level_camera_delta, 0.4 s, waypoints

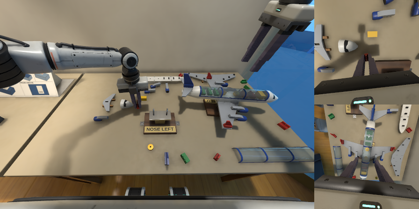R 357 197 383, 0 100 0, 11 0 99, 65. L -105 432 372, 0 100 0, 99 0 13, 13. Base. Head 0 49. Camera 475, 0 75 66, 100 0 0

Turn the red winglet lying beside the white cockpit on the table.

R500500500500500501500 L499518501500515500487 B500500500 E500500
